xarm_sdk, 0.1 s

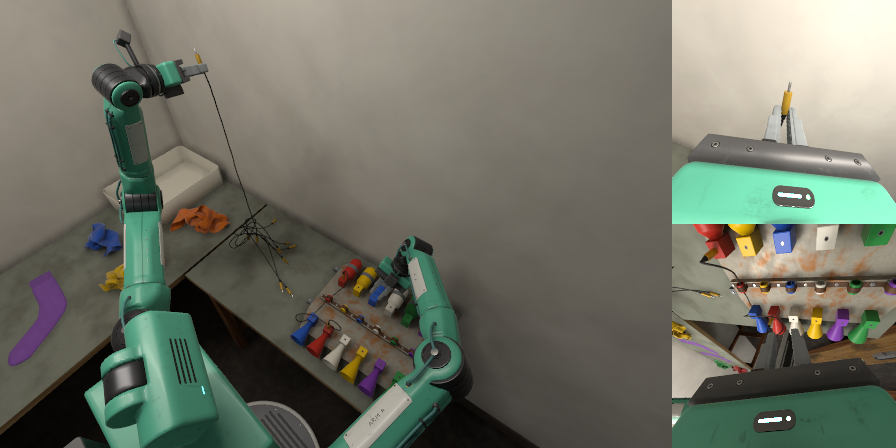R 638 -32 197, -48 21 -85, 14 -94 -31, 22. L 530 538 773, 98 14 -16, 20 -89 42, 10. Base. Camera 154 -285 1145, 48 44 -76, 69 -73 1
right.set_servo_cartesian([637.5, -31.8, 196.9, -159.7, 25.2, 17.4])
right.set_gripper_position(169)
left.set_servo_cartesian([530.2, 538.1, 773.3, 111.4, -63.3, 79.1])
left.set_gripper_position(74)
base.move(0.0, 0.0, 0.0)

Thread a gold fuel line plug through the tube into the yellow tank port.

right.set_servo_cartesian([637.6, -32.5, 196.8, -159.7, 25.2, 17.4])
left.set_servo_cartesian([530.2, 537.4, 773.3, 111.4, -63.3, 79.1])
left.set_gripper_position(0)
